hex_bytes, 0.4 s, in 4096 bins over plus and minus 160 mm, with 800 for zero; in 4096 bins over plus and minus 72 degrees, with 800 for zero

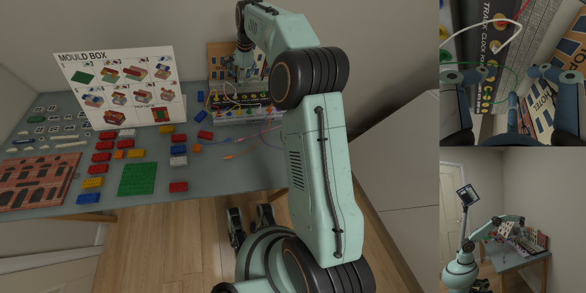R 98 442 625, 3 99 16, 10 -16 98, 56, tips 0 -37 140, 30 17 137, -31 17 137. Base. Camera 552, 0 87 50, 100 0 0

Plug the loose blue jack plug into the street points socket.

8CB30A7128578056BDC7A8008497C87AB7D37F684F7D47F6800800800
